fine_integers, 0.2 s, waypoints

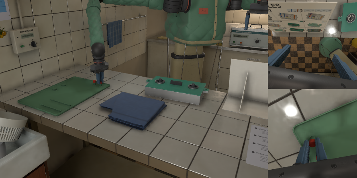R 288 -784 35, 0 0 -100, 63 -78 0, 16. L 657 4 397, 0 0 -100, -81 -59 0, 110. Base. Camera 1707 -850 589, -90 18 -40, 20 98 0
28834,-78430,3505,-29619,-10434,-38,1633,65681,354,39716,-28017,14188,29,11000,0,0,0

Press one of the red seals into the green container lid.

28821,-78442,3767,-29626,-10472,-48,0,65656,375,39734,-28038,14075,1,11000,-2,1,-1
